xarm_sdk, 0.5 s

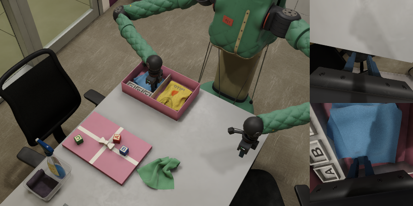R 573 -259 778, 0 0 -100, -100 0 0, 17. L 767 378 925, 0 0 -100, -100 1 0, 33. Base. Camera 1670 474 2324, -51 -34 -79, -56 83 1
right.set_servo_cartesian([573.0, -259.5, 778.5, -179.9, -0.1, -90.0])
right.set_gripper_position(129)
left.set_servo_cartesian([767.0, 377.7, 924.5, 180.0, 0.2, -90.3])
left.set_gripper_position(258)
base.move(0.0, 0.0, 0.0)

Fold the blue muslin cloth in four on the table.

right.set_servo_cartesian([572.8, -259.5, 776.3, -179.7, 0.0, -90.0])
right.set_gripper_position(90)
left.set_servo_cartesian([767.0, 377.6, 924.7, 180.0, 0.2, -90.3])
base.move(0.0, 0.2, 0.0)
